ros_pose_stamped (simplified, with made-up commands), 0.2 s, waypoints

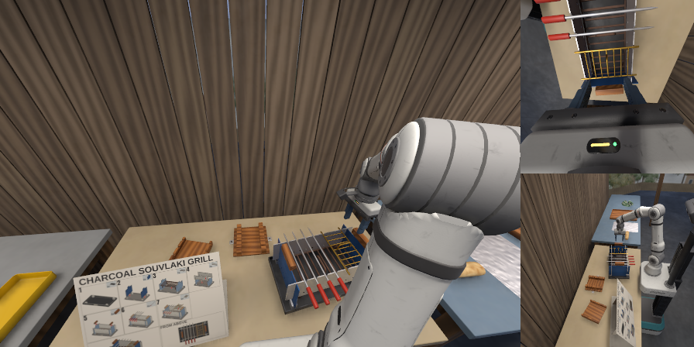R 415 -236 309, 0 0 -100, 99 16 0, 60. Base. Camera 13 142 799, 84 -8 -54, -9 -100 0
pose: {position: {x: 0.4153, y: -0.2356, z: 0.3090}, orientation: {x: -0.649, y: -0.760, z: -0.001, w: 0.001}}
gripper: {position: 0.0600}
base: {forward: 0.0000, left: 0.0000, turn_left: 0.000}

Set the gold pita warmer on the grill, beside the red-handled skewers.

pose: {position: {x: 0.4158, y: -0.2358, z: 0.3133}, orientation: {x: -0.649, y: -0.760, z: -0.001, w: 0.001}}
